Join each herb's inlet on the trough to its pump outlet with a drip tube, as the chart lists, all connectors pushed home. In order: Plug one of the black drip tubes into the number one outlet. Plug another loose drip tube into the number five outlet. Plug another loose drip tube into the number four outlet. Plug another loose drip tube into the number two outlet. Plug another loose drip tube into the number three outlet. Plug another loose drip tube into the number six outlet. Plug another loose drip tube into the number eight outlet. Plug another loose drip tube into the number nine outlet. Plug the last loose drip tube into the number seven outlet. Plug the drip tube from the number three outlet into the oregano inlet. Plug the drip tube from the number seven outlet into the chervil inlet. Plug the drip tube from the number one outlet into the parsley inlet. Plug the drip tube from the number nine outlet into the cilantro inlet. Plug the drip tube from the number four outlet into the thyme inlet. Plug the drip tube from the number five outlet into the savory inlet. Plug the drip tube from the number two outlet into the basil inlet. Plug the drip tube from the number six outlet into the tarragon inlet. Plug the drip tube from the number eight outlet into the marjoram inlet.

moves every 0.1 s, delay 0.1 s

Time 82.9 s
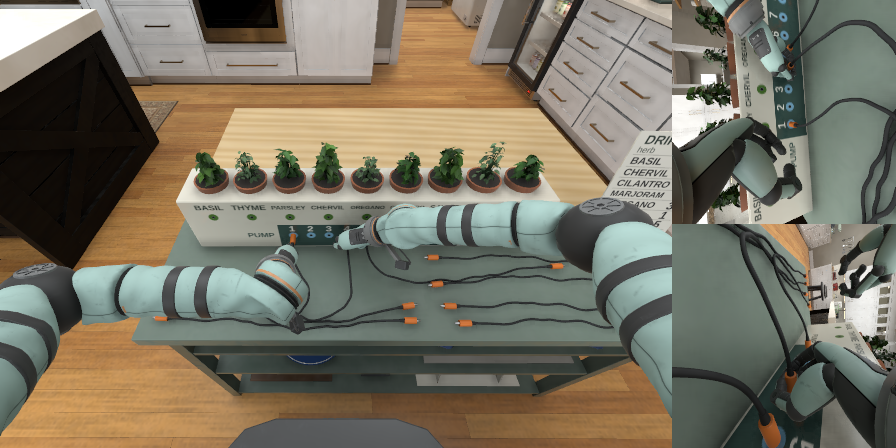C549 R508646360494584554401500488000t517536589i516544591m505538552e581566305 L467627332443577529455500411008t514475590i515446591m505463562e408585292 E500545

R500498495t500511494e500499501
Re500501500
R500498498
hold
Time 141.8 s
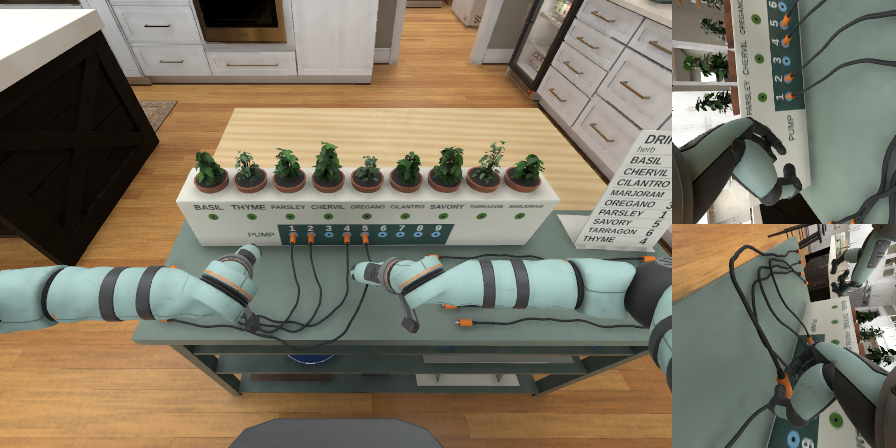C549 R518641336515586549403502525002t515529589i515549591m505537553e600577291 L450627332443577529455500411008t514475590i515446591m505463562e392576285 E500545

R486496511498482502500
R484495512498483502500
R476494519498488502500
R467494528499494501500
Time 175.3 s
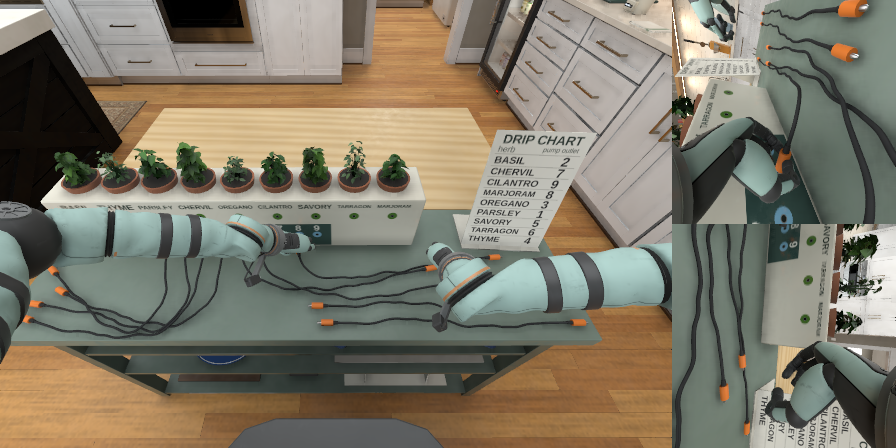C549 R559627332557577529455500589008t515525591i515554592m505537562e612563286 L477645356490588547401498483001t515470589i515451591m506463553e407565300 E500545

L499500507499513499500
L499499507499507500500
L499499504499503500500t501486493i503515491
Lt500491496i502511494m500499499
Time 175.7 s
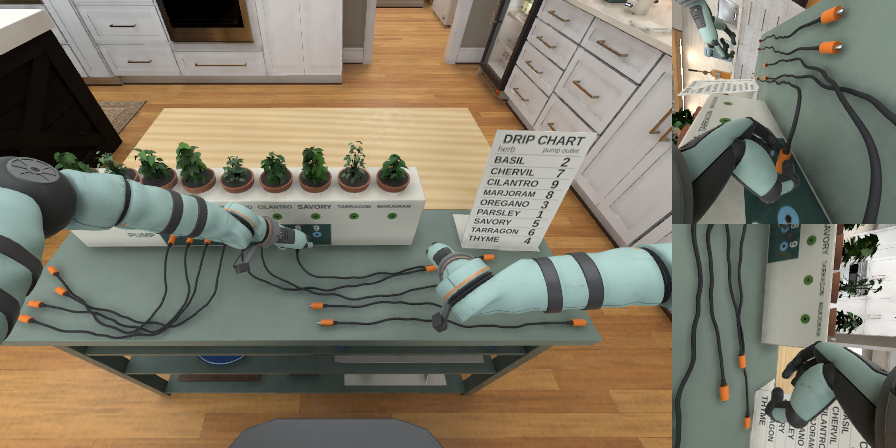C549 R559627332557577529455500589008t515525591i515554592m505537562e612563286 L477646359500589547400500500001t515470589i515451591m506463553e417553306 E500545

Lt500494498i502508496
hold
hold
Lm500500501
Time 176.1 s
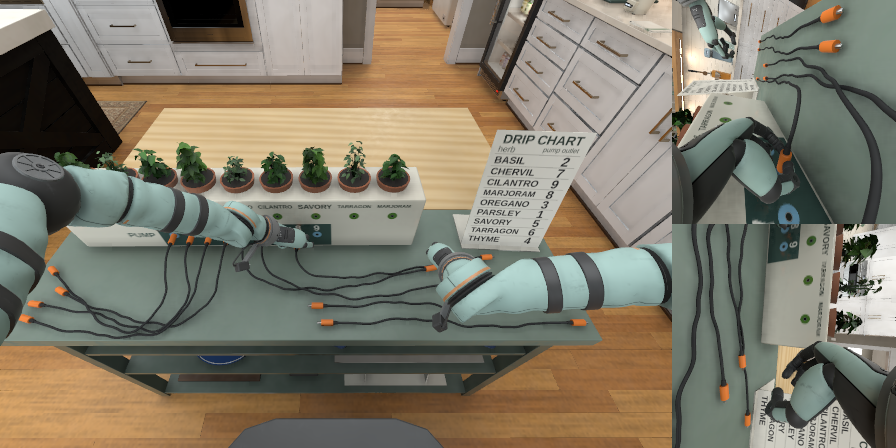C549 R559627332557577529455500589008t515525591i515554592m505537562e612563286 L477646359500589546400500500002t515471590i516450592m506462552e417553306 E500545

L501498498
hold
L500499498
hold
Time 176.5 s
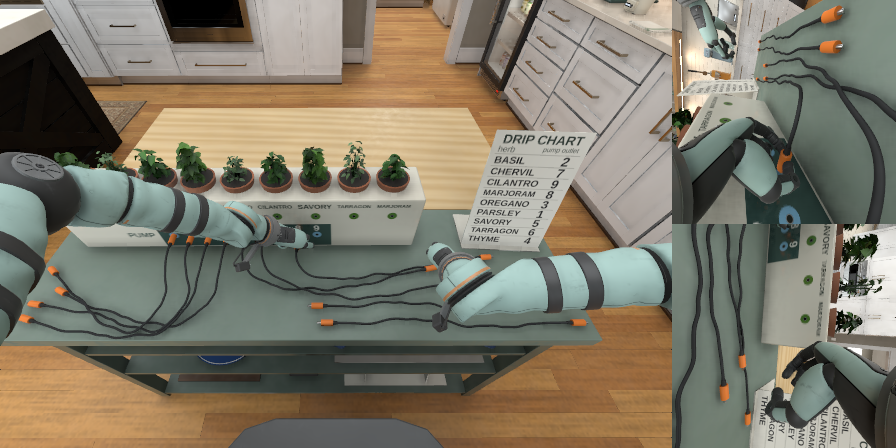C549 R559627332557577529455500589008t515525591i515554592m505537562e612563286 L477646359499589546400499500002t514471590i517451592m506462553e417553306 E500545

hold
hold
L501496501
L502495504
L502496504
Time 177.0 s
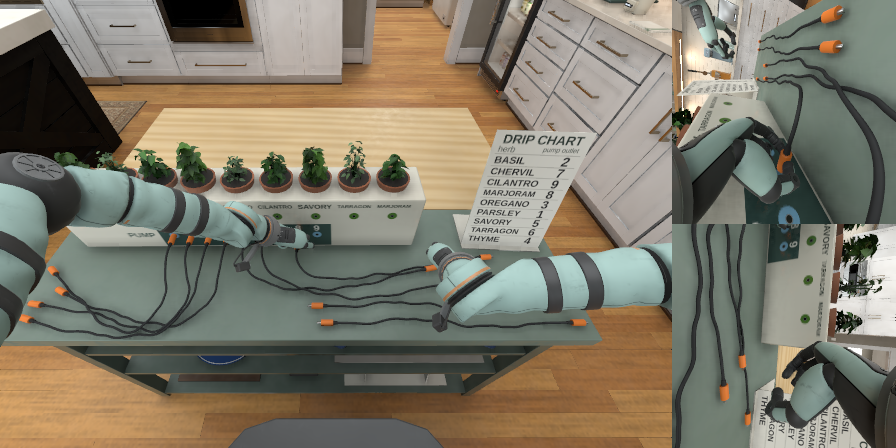C549 R559627332557577529455500589008t515525591i515554592m505537562e612563286 L477645360500589546400500500003t514471590i517451592m506462553e418552307 E500545

L501497504
L499498504
L500499502501500500500
L501500501505500500500t501492496i501509495
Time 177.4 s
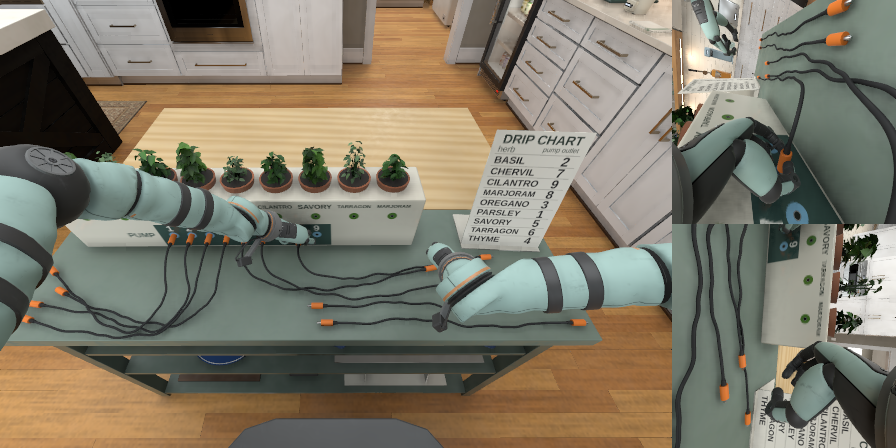C549 R559627332557577529455500589008t515525591i515554592m505537562e612563286 L478645362500588547400499500003t515471590i517451592m506462553e420551307 E500545

L500502501509500499500t501490495i501510494
L499501501507502499500t500488494i501512492
L499499502503505500500t500486493i501513491
Lt500489495i501512493
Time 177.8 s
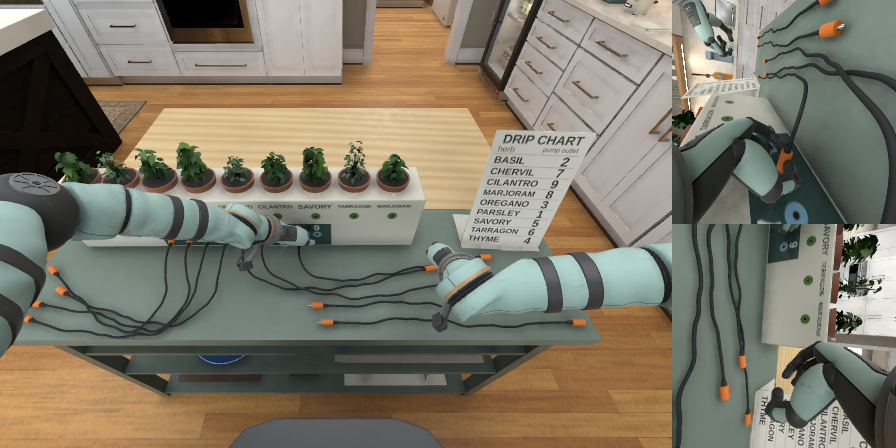C549 R559627333557577529455500589008t515525591i515554592m505537562e613563286 L478646363501584554400500502002t516471590i517451591m506462553e415558305 E500545

Lt500487494i501513492
Lt500485493i503514491
Lt500484491i503516490
hold
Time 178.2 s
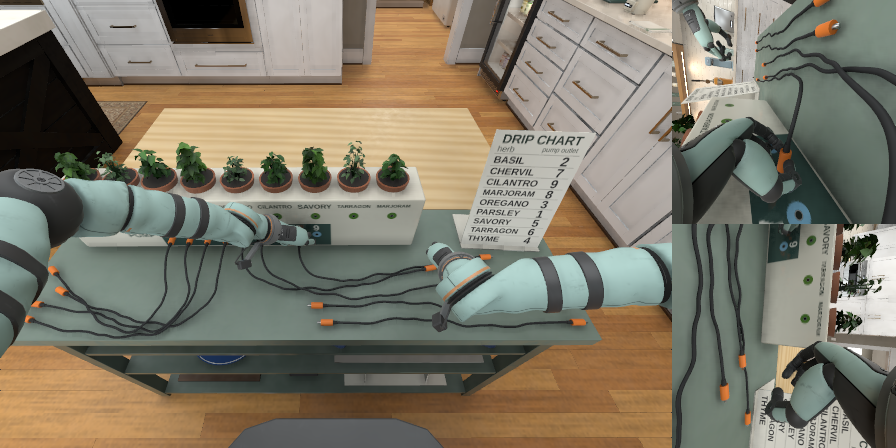C549 R559627333557577529455500589008t515525591i515554592m505537562e612563286 L478646363502584555400500504002t516471590i516451591m506462553e415557305 E500545

hold
L499498501500501500500
L498497502500502500500
L498498503500503500500
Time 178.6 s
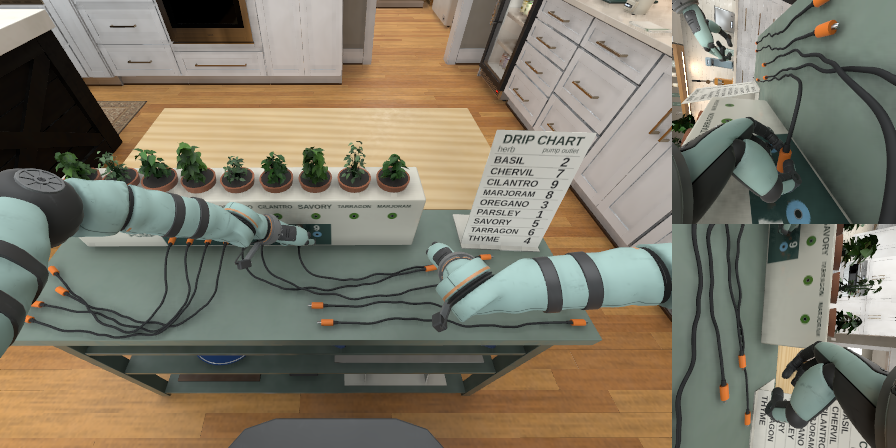C549 R559627333557577529455500589008t515525591i515554592m505537562e612563286 L478646363503584554400500505002t516471589i516451591m506462553e416557306 E500545

L499498504500503500500
L499498506500503500500
L499497507500503500500
L499497507500503500500
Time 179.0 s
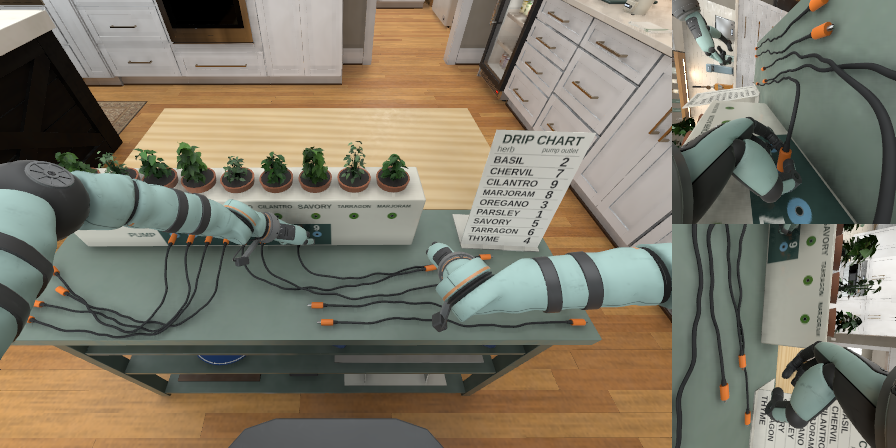C549 R559627333557577529455500589008t515525591i515554592m505537562e612563287 L478646364505584554400500510001t517470589i516451591m506462553e419555307 E500545

L500498507
L500498505
hold
hold
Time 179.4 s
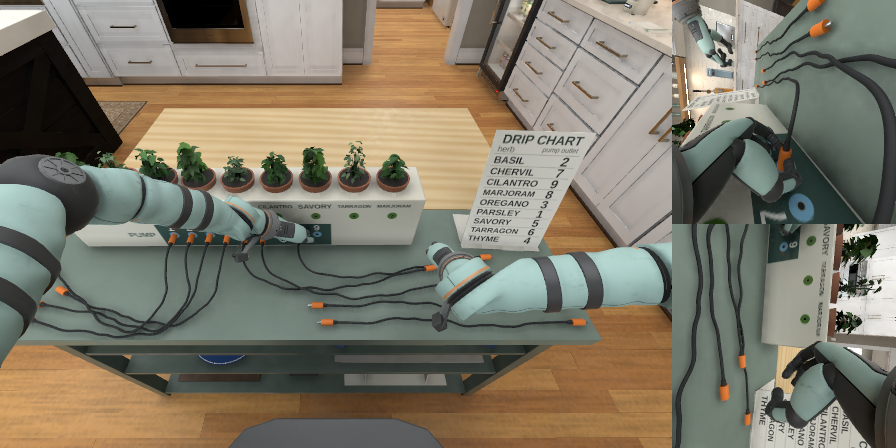C549 R559627333557577529455500589008t515525591i515554592m505537562e612563287 L478646365507584554401500513001t518470589i516451591m506462553e421554308 E500545

hold
L499497502t499488495i502513493
L499497500t499496499i500505498
L499498500t500501500i501500500
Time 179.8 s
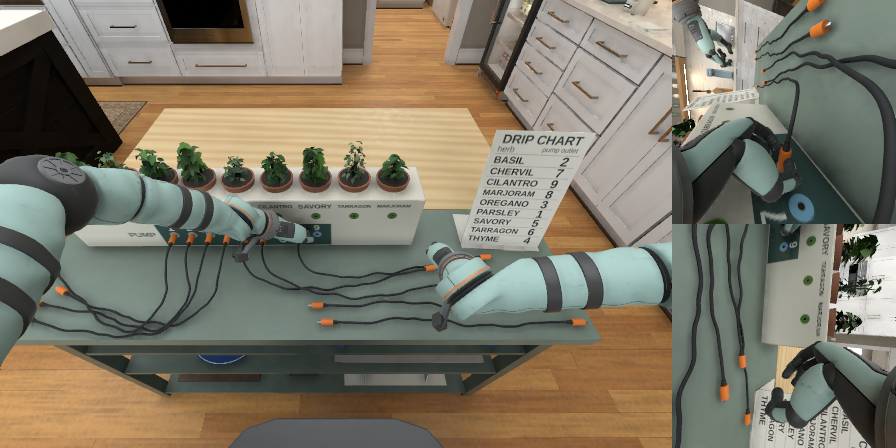C549 R559627333557577529455500589008t515525591i515554592m505537562e612563287 L478645365507584554401500512002t517471589i515451591m506462553e420554308 E500545

L499497499t500501500i501499500
L499492495500498500500t500502500i500498500
L500486489500495500500t500499499i500501499
L502486484500490500500t500502500i500499499
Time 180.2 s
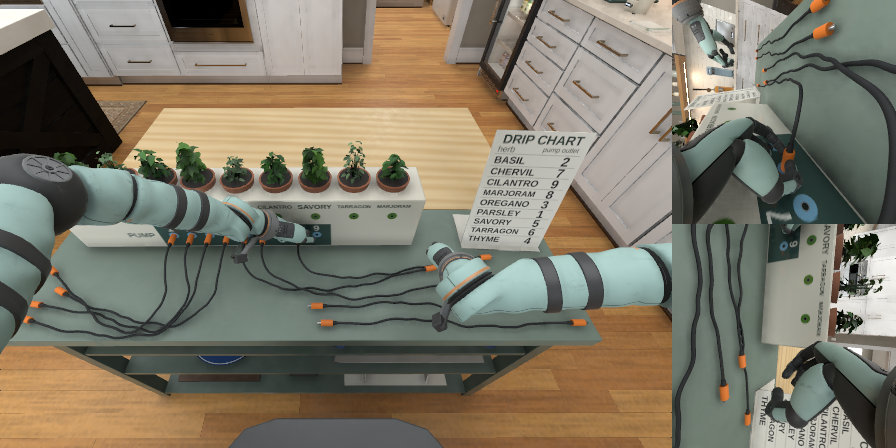C549 R559627332557577529455500589008t515525591i515554592m505537562e612563286 L478643362505584554400500509005t518473589i516449591m506462553e416553305 E500545

L503488483501484501500t499502500i500498500m500501503
L502491483501482501500t498502501i499497501m500502506e471540478
L502493484502481501500m500502506e483537481
L505495484502481501500t498501501m500501506e493535485
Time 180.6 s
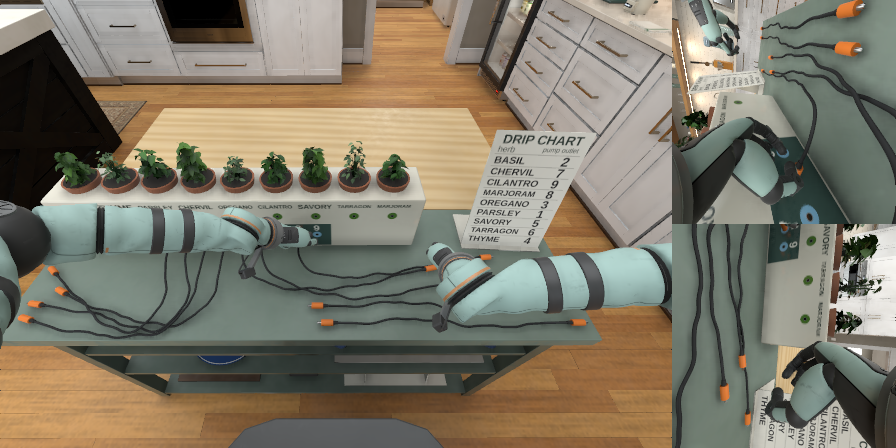C549 R559627332557577529455500589008t515525591i515554592m505537562e613563286 L479639356489583555401498483006t516474590i515446592m506464558e404567297 E500545

L506497484502481501500
L506499484502481501500
L506500484502481501500m500500501
L507501484502481501500
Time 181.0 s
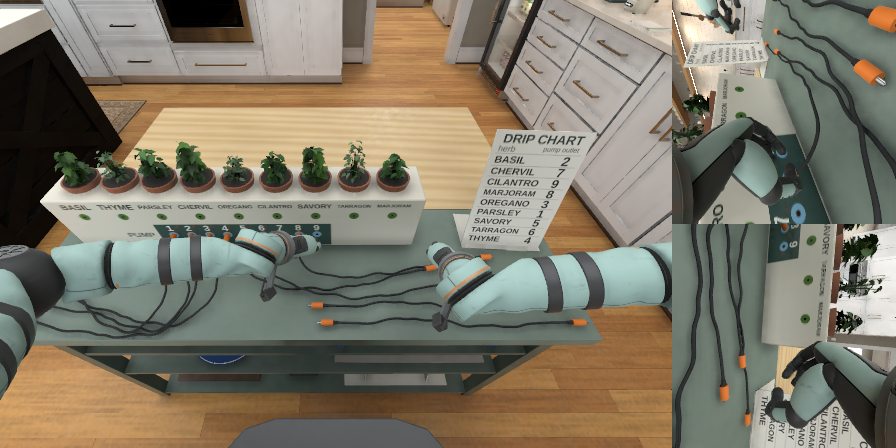C549 R559626332557577529455500589008t515525591i515554592m505537562e612563286 L480638349473582551411498455007t515475591i515446592m506464561e405580293 E500545

L508502483502481501500m500500501
L508503483502481502500
L507504483501481502500
L507503483501482502500
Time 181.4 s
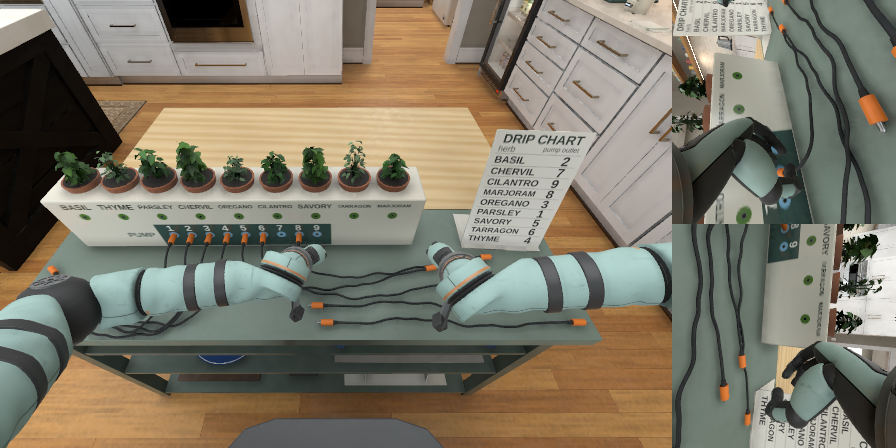C549 R559626332557577529455500589008t515525591i515554592m505537562e612563286 L482640342458580542427498431007t515475591i515446592m506464562e413592289 E500545

L508503483501482502500e527524491
L508504484502481502500e529524489
L508504484502481501500e531525486
L508504483501481501500e532525483
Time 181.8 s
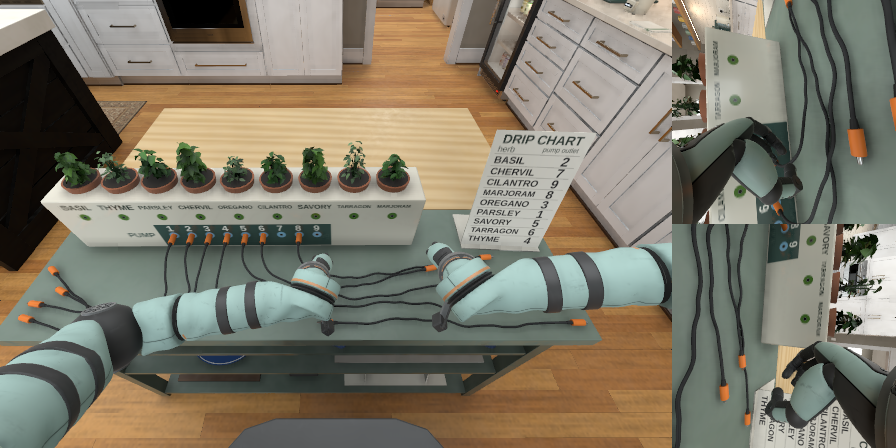C549 R559627333557577529455500589008t515525591i515554592m505537562e612563286 L485642335446579530450498414007t515475591i515446592m506464562e424603284 E500545

L508503483501482502500
L507504483501482502500
L507505484502481502500
L507506485502481502500
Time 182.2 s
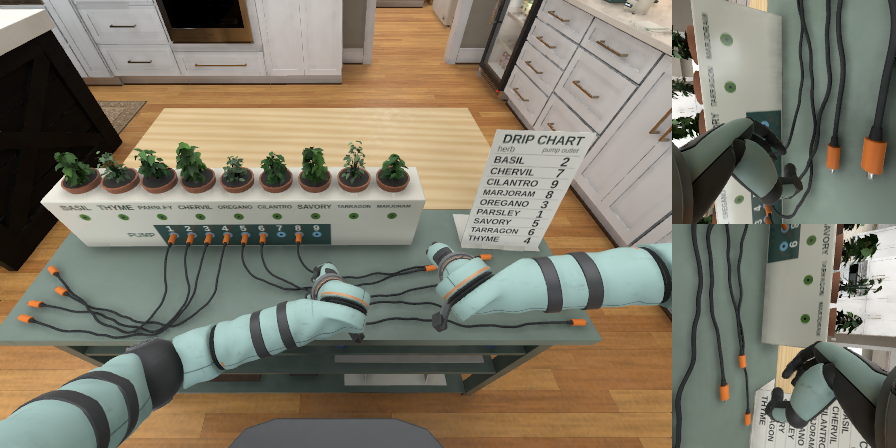C549 R559627333557577529455500589008t515525591i515554592m505537562e612563286 L487643329440578516473499404007t515475591i515446592m506464562e435611277 E500545

L507507486501483502500
L505508489501488501500
L503508494501493501500
L501504497501496500500
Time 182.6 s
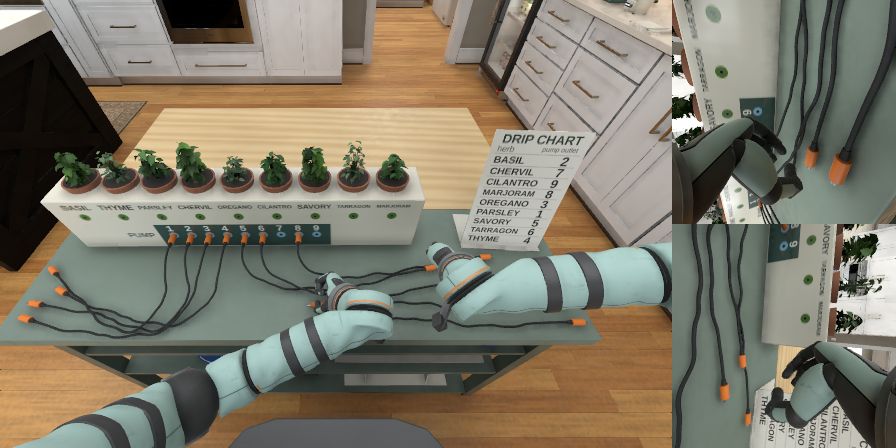C549 R559627333557577529455500589008t515525591i515554592m505537562e612563287 L489647324436576502496500400007t515475591i515446592m506464562e449616268 E500545

L499500499
hold
L500499499500501500500
hold
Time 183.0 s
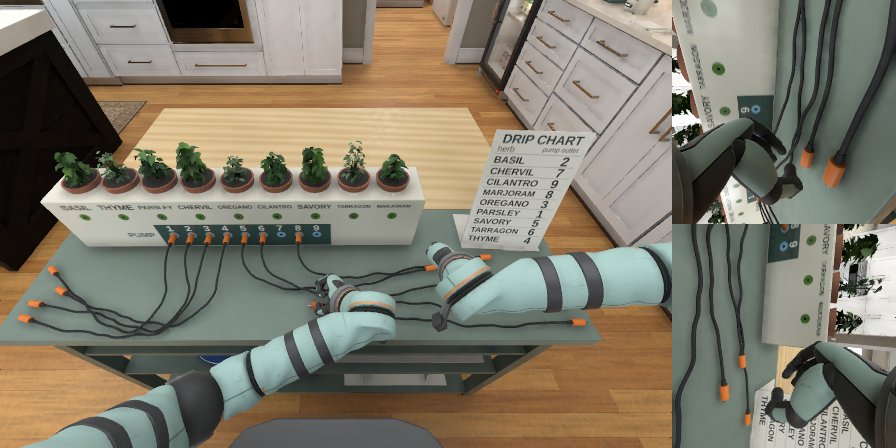C549 R559627333557577529455500589008t515525591i515554592m505537562e612563286 L489648324436577502497500400007t515475591i515446592m506464562e449616268 E500545

L499503499500499500500
L498507500500498500500
L498510500e499497504
L498511499500499500500e499497505
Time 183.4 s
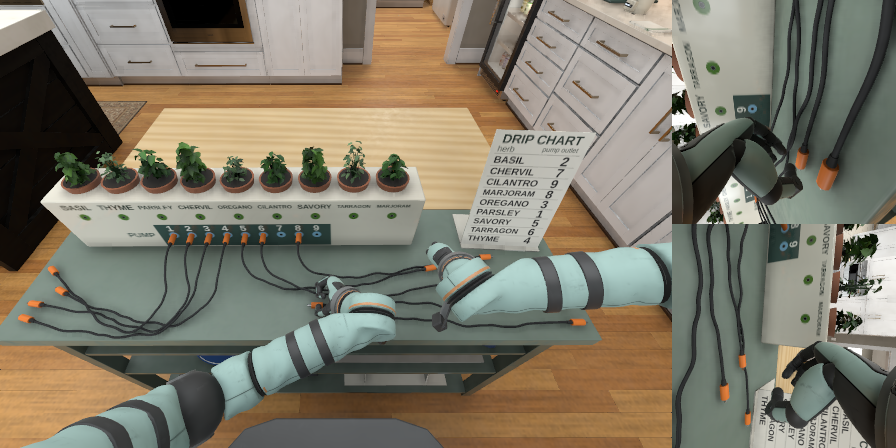C549 R559627333557577529455500589008t515525591i515554592m505537562e612563286 L489651324435576501499500400007t515475591i515446592m506464562e449616268 E500545

L499509499
L499506499
L499502500500500499500
L499500502
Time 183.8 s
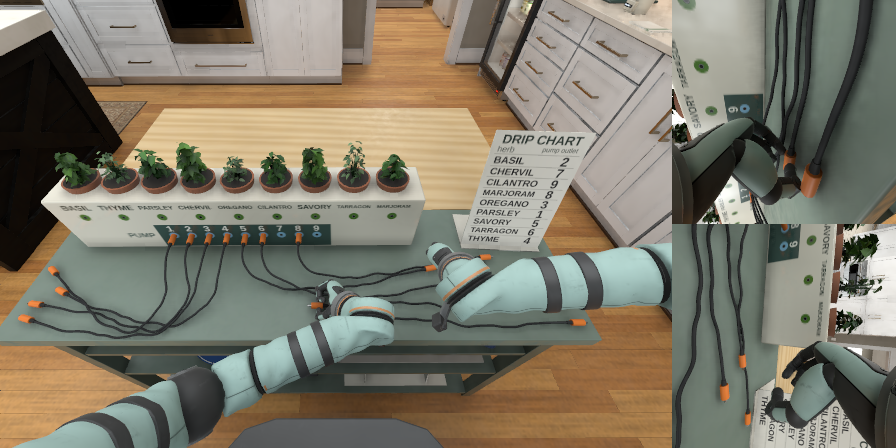C549 R559627333557577529455500589008t515525591i515554592m505537562e612563286 L489655324436576500500500400007t515475591i515446592m506464562e449616269 E500545

L499498505500502500500
L499498507500503500500
L499498508500503500500
L499499508500503500500
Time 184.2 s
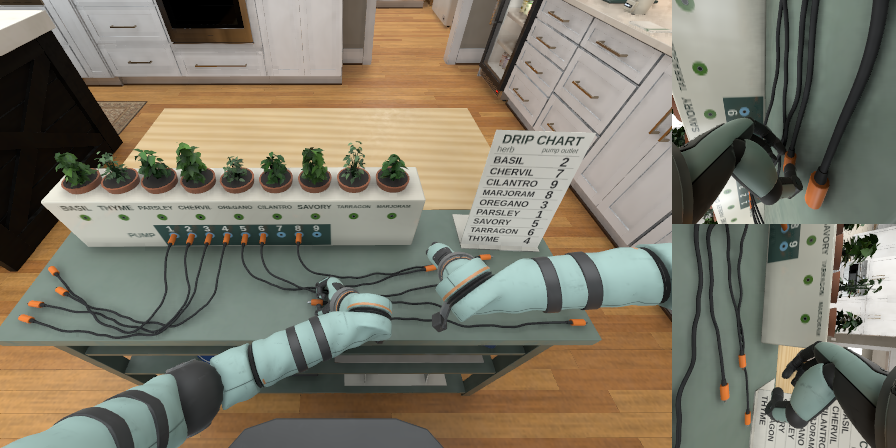C549 R559627333557577529455500589008t515525591i515554592m505537562e612563286 L489654327435576502497500400007t515475591i515446592m506464562e449614272 E500545

hold
L499498501500501499500
hold
hold
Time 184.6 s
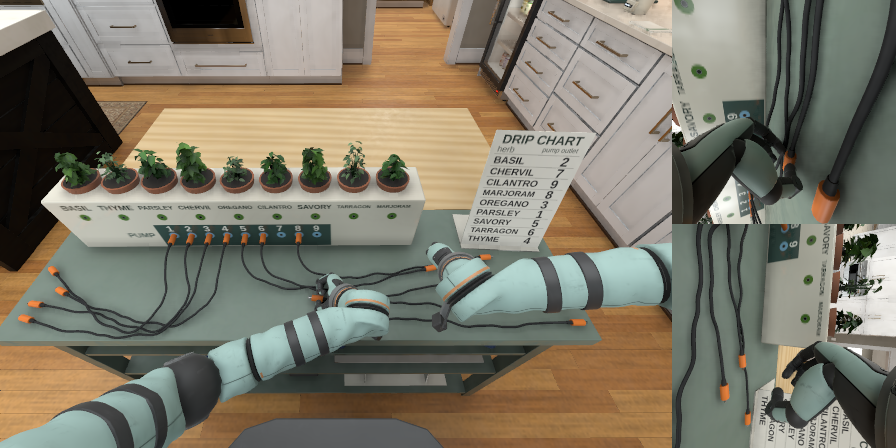C549 R559627333557577529455500589008t515525591i515554592m505537562e612563286 L489654329436577504494500400007t515475591i515446592m506464562e448613273 E500545

hold
hold
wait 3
L499501499501503500500
L499504498500505500500
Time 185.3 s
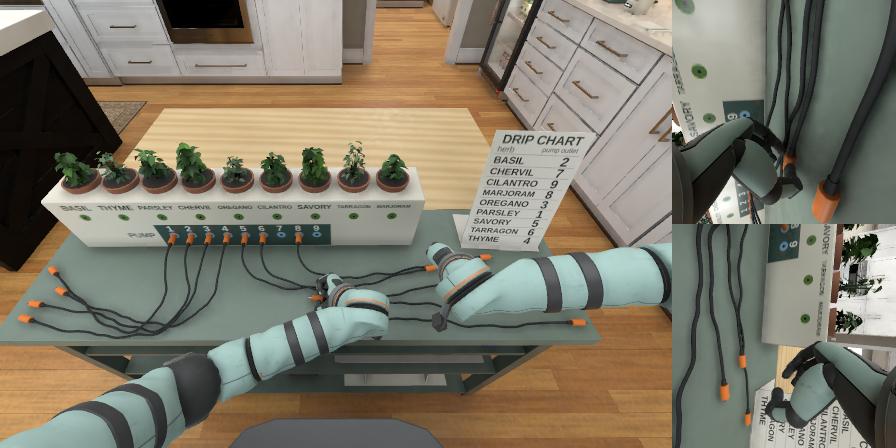C549 R559627333557577529455500589008t515525591i515554592m505537562e612563286 L489654329436577503494500400007t515475591i515446592m506464562e448614273 E500545

L498504498500505500500
L499505498500504500500
L499504499499503500500t500495500i501505500
L499504499
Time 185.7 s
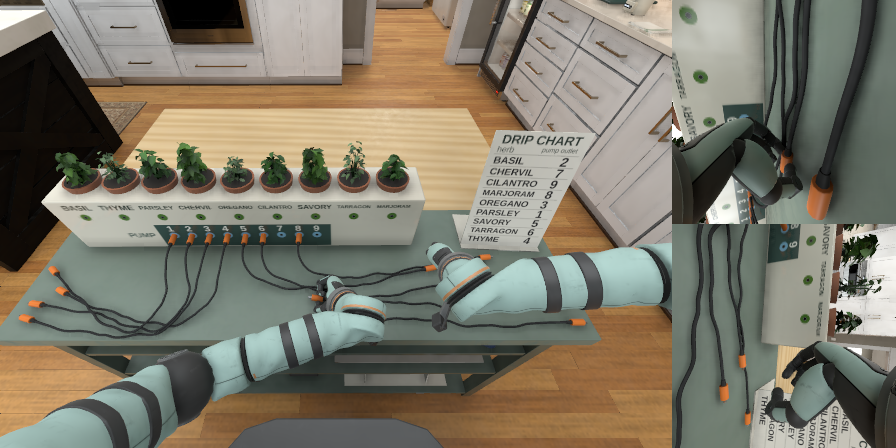C549 R559627333557577529455500589008t515525591i515554592m505537562e612563287 L489656329436576510487501401008t515475591i515446591m506464562e445613275 E500545

hold
Lt500501500i500499500
Lt501497497i501506497m500500499
Lt502490494i503512493m500500497
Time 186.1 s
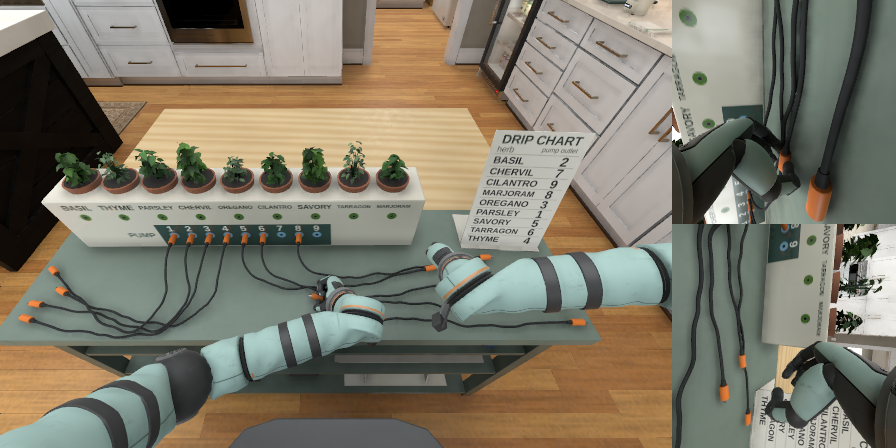C549 R559627333557577529455500589008t515525591i515554592m505537562e612563287 L489656329436577510486501401003t514472590i515447591m506464562e444613274 E500545

Lt503485491i504517490
Li503517491m500500497
Lm500500497
hold
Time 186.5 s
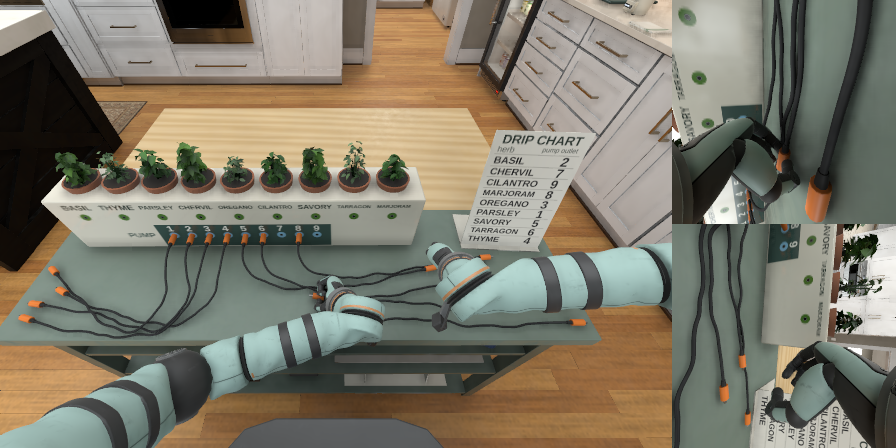C549 R559627333557577529455500589008t515525591i515554592m505537562e612563287 L489656329436577509486501401001t515470589i515448590m506464559e444613274 E500545

Lt502486492m500500497
Li503517491
hold
L499498498499501500500t502485492m500500498
L499490498499503500500
